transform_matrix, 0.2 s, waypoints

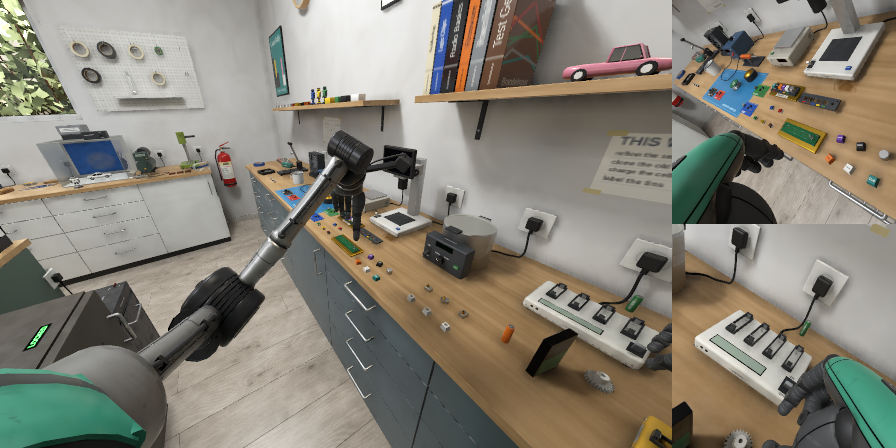R 545 -321 119, 12 23 -97, 90 -43 1, 14, tips 15 26 125, 15 68 125, 7 43 74, -10 40 66, -21 39 59. L 605 222 229, 0 0 -100, -90 -43 0, 96, tips 15 12 123, 21 -106 124, 4 -106 125, -13 -107 122, -28 -104 102. Base. Head 25 22. Camera 130 40 492, 80 39 -46, 42 -91 -4
right matrix: 0.416 0.901 0.121 0.545 0.871 -0.433 0.232 -0.321 0.262 0.009 -0.965 0.119; gripper: 0.014; thumb: 0.015 0.026 0.125; index: 0.015 0.068 0.125; middle: 0.007 0.043 0.074; ring: -0.010 0.040 0.066; little: -0.021 0.039 0.059
left matrix: 0.434 -0.901 -0.002 0.605 -0.901 -0.434 0.000 0.222 -0.001 0.002 -1.000 0.229; gripper: 0.096; thumb: 0.015 0.012 0.123; index: 0.021 -0.106 0.124; middle: 0.004 -0.106 0.125; ring: -0.013 -0.107 0.122; little: -0.028 -0.104 0.102
base: 0.000 0.000 0.000
head: 0.437 0.385

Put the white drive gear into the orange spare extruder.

right matrix: 0.358 0.927 0.109 0.551 0.895 -0.374 0.243 -0.309 0.266 0.011 -0.964 0.078; ring: -0.010 0.040 0.065; little: -0.021 0.039 0.060
left matrix: 0.434 -0.901 -0.002 0.605 -0.901 -0.434 0.000 0.221 -0.001 0.002 -1.000 0.229
